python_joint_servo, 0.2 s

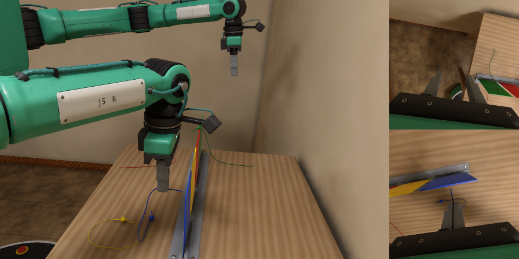R joints 85 32 -87 90 86 -90 -126, 638 -144 140, -1 0 -100, 7 -100 0, 1. L joints 98 46 -90 64 90 -92 -158, 741 428 267, 10 1 -100, 7 -100 0, 50. Torso joints 624. Camera 769 -623 465, -14 91 -38, 99 17 4
right.servo_j([1.482, 0.559, -1.525, 1.565, 1.494, -1.573, -2.204])
right.gripper.move(0.001)
left.servo_j([1.713, 0.796, -1.568, 1.114, 1.574, -1.613, -2.757])
left.gripper.move(0.050)
torso.move(0.624)

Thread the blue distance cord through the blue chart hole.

right.servo_j([1.484, 0.547, -1.523, 1.540, 1.495, -1.575, -2.218])
right.gripper.move(0.003)
